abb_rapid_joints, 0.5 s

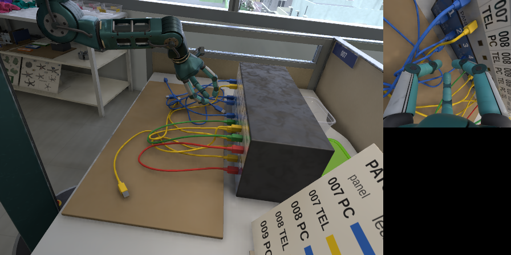R joints 29 -6 99 31 -72 58, 441 -166 85, 46 -43 -77, -31 -90 32, 24, tips 0 -21 152, 17 10 153, -18 10 152. Torso joints 762. Base. Camera -40 -687 442, 52 64 -57, 81 -59 7
MoveAbsJ [29.0,-5.5,99.3,30.6,-71.7,58.0], vmax, fine, tool0;
g_MoveTo 24.3;
Set_thumb [0.0,-20.8,152.4];
Set_index [17.3,10.0,152.6];
Set_middle [-17.8,10.3,152.2];
Set_torso [762.3];
Set_base [0.0,0.0,0.0];

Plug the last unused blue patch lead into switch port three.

MoveAbsJ [39.0,-0.6,88.3,48.2,-73.9,51.4], vmax, fine, tool0;
g_MoveTo 17.9;
Set_thumb [0.0,-19.6,152.2];
Set_index [17.0,9.5,152.8];
Set_middle [-17.5,9.4,152.5];
Set_base [0.1,0.0,0.0];
